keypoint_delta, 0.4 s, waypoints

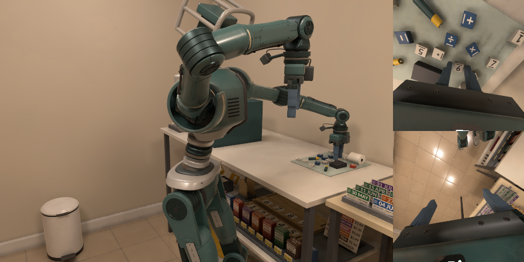R 260 164 879, 0 100 0, 35 0 94, 110. L 690 533 1547, 0 100 0, 78 0 63, 30. Base. Camera 562, 0 24 97, 100 2 0

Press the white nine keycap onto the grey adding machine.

R500500500 L501506500500500499500500499
